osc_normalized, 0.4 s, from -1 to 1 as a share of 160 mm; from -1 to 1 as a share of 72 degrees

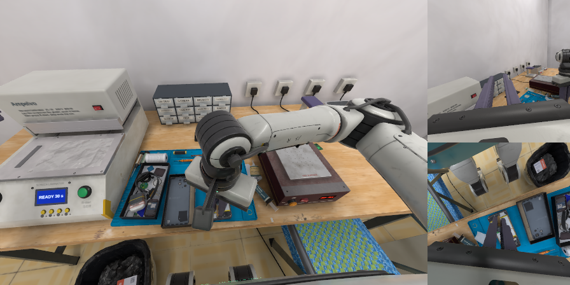R 289 -31 92, 1 0 -100, 51 86 0, 9. L 377 345 354, 73 -68 1, -68 -73 0, 24. Base. Head -5 46. Camera 150 -7 485, 70 -6 -72, -9 -100 0

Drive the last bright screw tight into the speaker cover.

[-0.005, -0.001, 0.000, -0.003, 0.002, -0.713, 1.00, 0.000, 0.000, 0.000, 0.000, 0.000, 0.000, 0.62, 0.000, 0.000, 0.000, 0.000, 0.000]
